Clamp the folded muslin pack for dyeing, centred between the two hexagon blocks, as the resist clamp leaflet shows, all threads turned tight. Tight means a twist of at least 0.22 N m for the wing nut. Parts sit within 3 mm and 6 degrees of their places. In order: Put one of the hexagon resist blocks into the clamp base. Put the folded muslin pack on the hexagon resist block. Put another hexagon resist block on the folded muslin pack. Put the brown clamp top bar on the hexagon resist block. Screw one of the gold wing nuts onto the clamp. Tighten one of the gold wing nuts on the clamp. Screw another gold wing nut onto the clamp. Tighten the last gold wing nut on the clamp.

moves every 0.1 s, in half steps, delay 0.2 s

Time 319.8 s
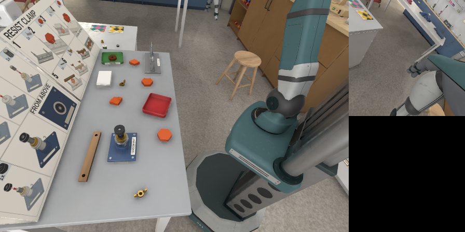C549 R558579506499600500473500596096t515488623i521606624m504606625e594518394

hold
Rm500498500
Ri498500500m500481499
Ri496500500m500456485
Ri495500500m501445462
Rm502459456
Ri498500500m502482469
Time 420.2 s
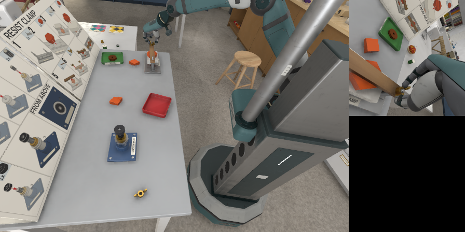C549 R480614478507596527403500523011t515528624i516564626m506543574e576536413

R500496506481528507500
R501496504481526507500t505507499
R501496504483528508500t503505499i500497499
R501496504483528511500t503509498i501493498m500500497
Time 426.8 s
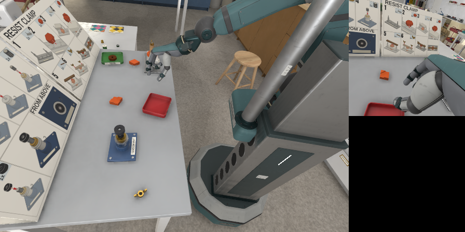C549 R490599384473590466417496556019t516523624i515571625m506544575e606512381

hold
hold
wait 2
R497500497
hold
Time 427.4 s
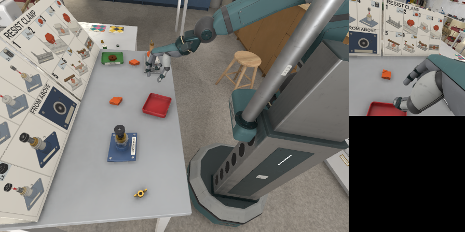C549 R489599384474590466417497556019t516523624i515571625m506544575e606512381

hold
hold
hold
B494500504
B482500511
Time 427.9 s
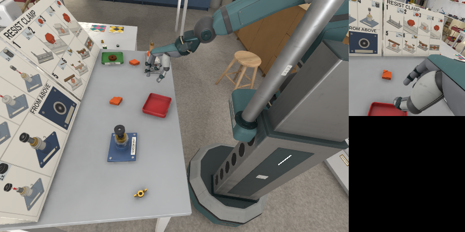C549 R489599384474590466417497556019t516523624i515571625m506544575e606512381

B468499521
R500498494 B455499529
B446498534
B440498538
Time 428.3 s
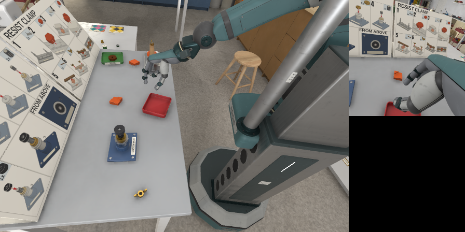C549 R487599364476590464414497552019t516523624i515571625m506544575e604512368

R500500497 B436498541
R501500499500500500500 B436498541
R501500499 B439498540
B446498535
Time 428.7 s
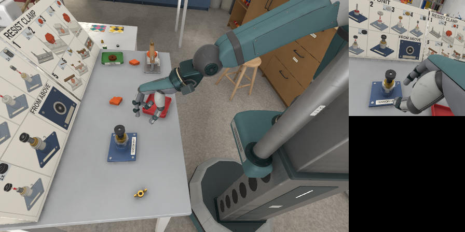C549 R486599322480590462409497542019t516523624i515571625m506544575e601512340

B456499528
B469499520
B483499511
R500500503
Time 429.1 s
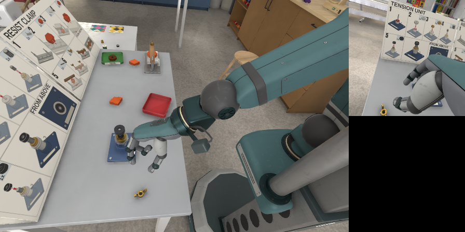C549 R488599292483590460406497534019t516523624i515571625m506544575e602512319

hold
hold
hold
R500530500501500499500 B500500500
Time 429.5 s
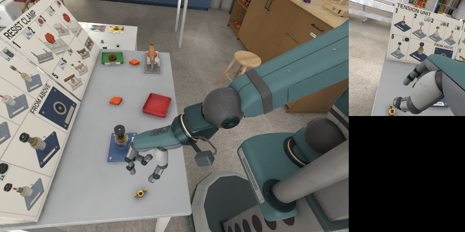C549 R488599290483590460406497533019t516523624i515571625m506544575e602512317

R499562501502500496500
R499588501502500496500
R500596500502500496500
R501588501
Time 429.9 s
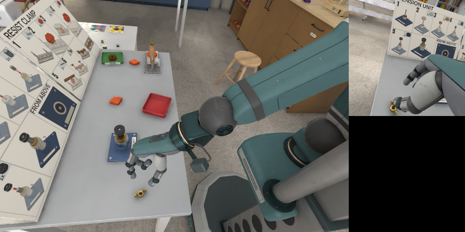C549 R488610290486591461406499533019t516523624i515571625m506544575e596514316

R500566500
R501536501
hold
hold
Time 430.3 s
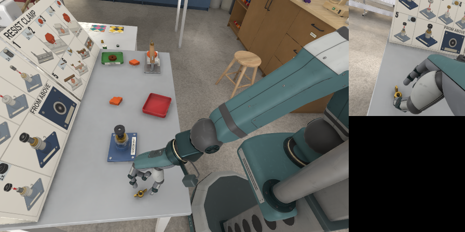C549 R488624290487591461405500533019t516523624i515571625m506544575e587517315

hold
R497502500
R494506500
R493508498
R492506497
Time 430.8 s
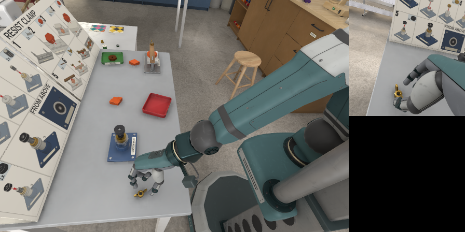C549 R488625290487591461406500533019t516523624i515571625m506544575e586518315

R492506497
R494510497
R496510498
R499510499
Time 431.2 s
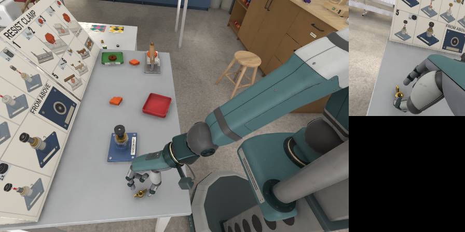C549 R486626290487591461405500533019t516523624i515571625m506544575e584519314

R500512500
R500512500
R500512500t500502500i500498500
R500510500t500505500i500495500
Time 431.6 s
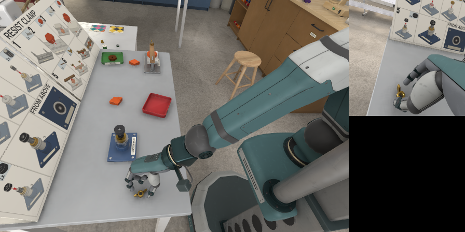C549 R486629289487591461405500533019t516523624i515571625m506544575e582520314

R501510501i500495500
R501506501t499504500i500495500
Rt499504500i500495500
Ri500495500
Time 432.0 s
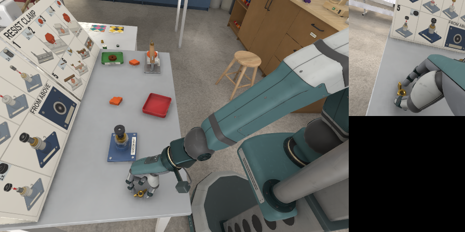C549 R486631290487591461405500533013t516528624i515566625m506544575e581521314

Rt500504500i500495500
Rt500504500i500494500
Rt501500500i500498500
Rt501504499i501495498m500500499
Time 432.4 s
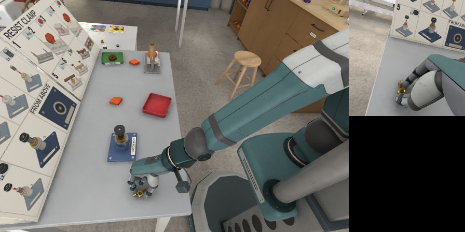C549 R486631290487591461406500533007t515531624i515561626m506544575e581521314

Rt501508498i502492497m500500497
Rt501511497i502490497
R500502497i501491497m500500497
Rt500511497i501490497m500500497
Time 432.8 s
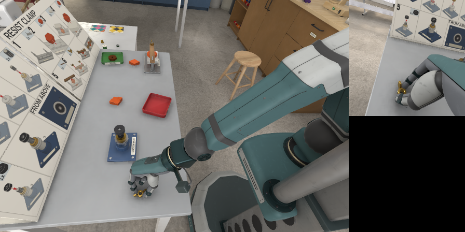C549 R486631290487591461406500533006t515531625i516559625m507544573e581521314

R501500499500500500500m500500497
Rm500500497
hold
R500492500m500500497
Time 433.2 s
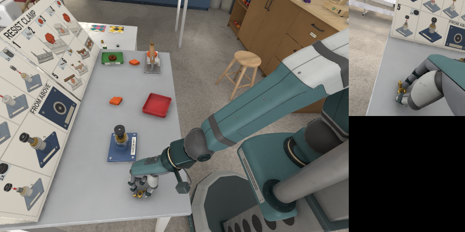C549 R486631289487591461405500533005t515532624i516559625m507544569e581521314

R500464500
R500434506m500500497
R501408516500504500500
R499400531500506500500t502511497m500500497
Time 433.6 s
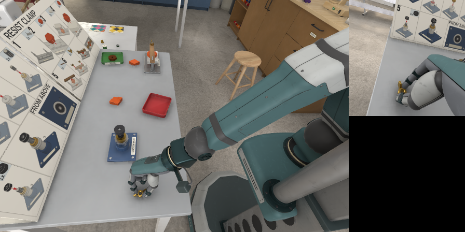C549 R486626289487591461405500533005t515532624i516559625m507544566e586518315

R500404552500510500500
R503420572500514500500
R501442591500518500500
R499462603500522500500
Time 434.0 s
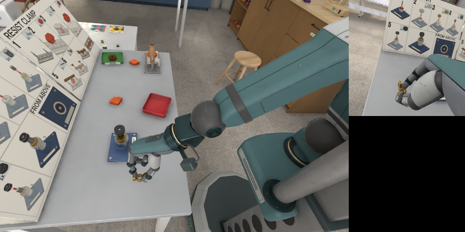C549 R486607298484591462408500538005t515532624i516559625m507544563e598513319

R500480610500522500500
R500490613500522500500
R501496617500524500500
R500500619500524500500
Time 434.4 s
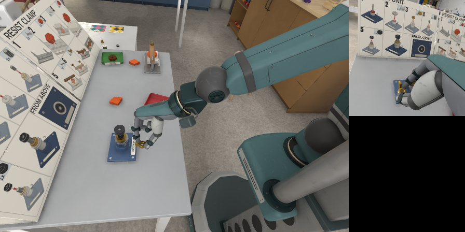C549 R486600318478591464414500552005t515532624i516559625m507544563e602512322

R501502620501524499500
R501502620501522499500
R501502617501522501500
R501502617501522501500
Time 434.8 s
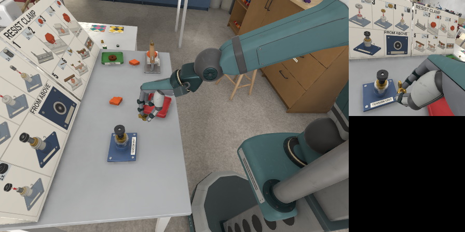C549 R486599341473591468424501565005t515532624i516559626m507544563e600512326

R501502620500522500500
R501500620500522500500
R503502619500520500500
R503502619503520500500
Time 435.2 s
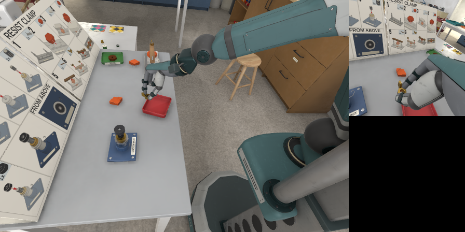C549 R485599365468591473436500577005t515532624i516559626m507544563e597514332

R503500619501518501500
R501500617501518501500
R501500617500518500500
R503502619500518500500
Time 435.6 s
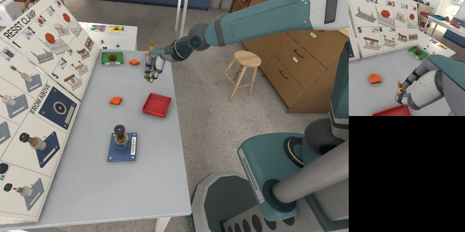C549 R485599388465591478447500585005t515532624i516559626m507544563e592517339

R503502616501518501500
R503502616501516501500
R503504616501516501500
R502508615501514501500
